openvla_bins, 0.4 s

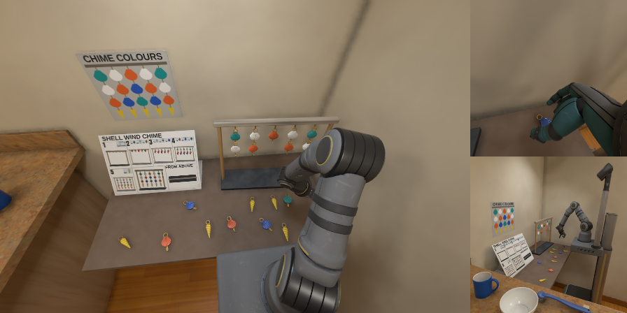R 329 163 767, 31 28 91, 78 47 -41, 33, tips 13 8 105, 13 71 106, 5 36 62. Base. Head -7 49. Camera 820, 0 -66 -75

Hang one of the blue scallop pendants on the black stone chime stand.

147 178 145 104 133 173 106 128 128 128 128 128 128 128 128 128 128 128 128 128 128
